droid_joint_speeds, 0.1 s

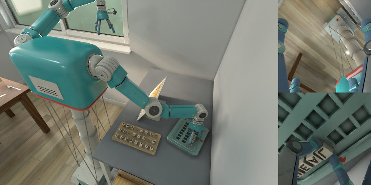R joints 5 41 53 46 14 -80 44, 182 -781 46, -4 -10 -99, -26 -96 11, 19, tips 0 -16 123, 92 0 111, 0 17 124, -92 0 111. L joints 115 24 -68 70 -67 104 -16, 418 -16 567, 0 0 -100, 0 -100 0, 126, tips 0 73 123, 73 0 123, 0 -73 123, -73 0 123. Torso joints 673. Base. Camera -476 -656 894, 70 30 -65, 39 -92 0

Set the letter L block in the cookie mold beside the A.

[0.26, 0.38, 0.04, -0.92, 0.13, 0.20, -0.31, 0.96, 0.000, 0.000, 0.000, 0.000, 0.000, 0.000, 0.000, 0.000, 0.000, 0.000, 0.000, 0.000, -0.01, 0.02, 0.00, 0.03, 0.00, 0.00, 0.01, 0.00, 0.000, 0.000, 0.000, 0.000, 0.000, 0.000, 0.000, 0.000, 0.000, 0.000, 0.000, 0.000, 0.000, 0.000, 0.000, 0.00]
